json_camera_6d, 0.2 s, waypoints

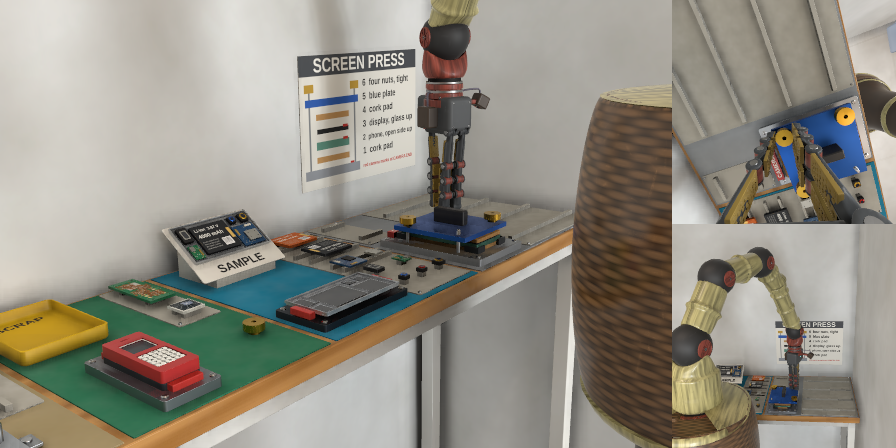R 190 -48 1349, 2 97 25, 52 20 -83, 26. Base. Camera 366, -2 -97 -25
{"arm": {"position": [0.190, -0.048, 1.349], "rotation": [0.852, -0.147, 0.502, 0.522, 0.202, -0.828], "gripper": 0.026}, "base": [0.000, 0.000, 0.000]}

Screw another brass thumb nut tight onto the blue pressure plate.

{"arm": {"position": [0.191, -0.048, 1.349], "rotation": [0.999, -0.028, 0.029, 0.035, 0.249, -0.968], "gripper": 0.020}, "base": [0.000, 0.000, 0.000]}
